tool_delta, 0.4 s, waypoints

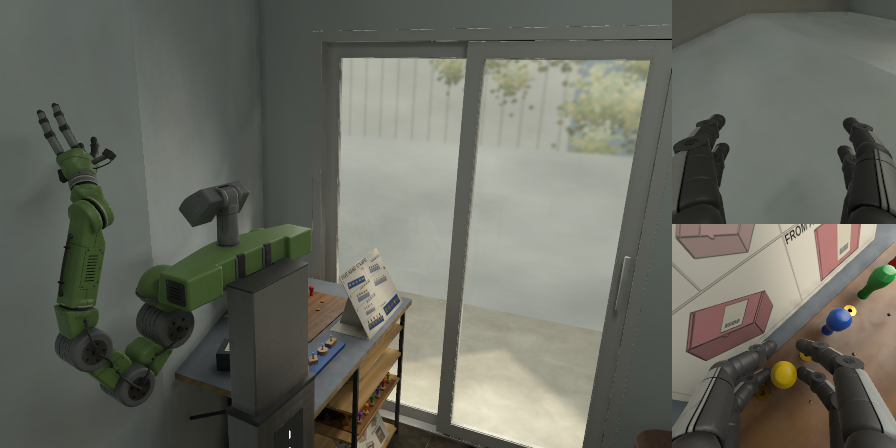R -230 1056 2206, -20 83 52, 93 0 37, 21, tips 18 -15 148, 18 21 149, -18 22 149, -18 -22 149. L -641 148 1283, -40 -68 61, 17 60 78, 126, tips 18 74 147, 18 -74 147, -18 -74 147, -18 74 147. Base. Camera 1099, 0 28 96, 100 -2 0

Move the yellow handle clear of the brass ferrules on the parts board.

R500500500500500500486t500507498i500492499m500493500r500507500 Li500500500m500500500r500500500
